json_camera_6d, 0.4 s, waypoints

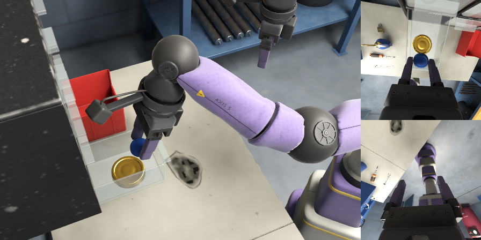R 185 -148 842, 0 61 79, 38 -73 57, 68. L -64 38 654, -32 68 67, -38 -73 56, 33. Camera 958, 0 -61 -79
{"right": {"position": [0.185, -0.148, 0.842], "rotation": [-0.924, -0.303, 0.233, 0.383, -0.731, 0.565], "gripper": 0.068}, "left": {"position": [-0.064, 0.038, 0.654], "rotation": [-0.869, 0.073, -0.490, -0.380, -0.734, 0.563], "gripper": 0.033}}

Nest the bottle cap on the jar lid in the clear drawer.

{"right": {"position": [0.184, -0.148, 0.843], "rotation": [-0.924, -0.304, 0.233, 0.383, -0.730, 0.566], "gripper": 0.068}, "left": {"position": [-0.088, 0.068, 0.685], "rotation": [-0.867, 0.070, -0.493, -0.380, -0.733, 0.564], "gripper": 0.028}}
